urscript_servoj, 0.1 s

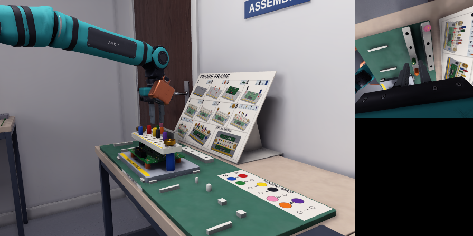R joints -16 0 101 0 79 110, 634 165 101, 0 0 -100, 100 -7 0, 23. Camera 178 -729 265, 51 84 -16, 85 -52 -3
servoj([-0.2811, 0.0034, 1.7549, -0.0032, 1.3817, 1.9182])
rq_move(201)

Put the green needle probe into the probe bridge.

servoj([-0.2799, 0.0046, 1.7652, -0.0029, 1.3704, 1.9168])
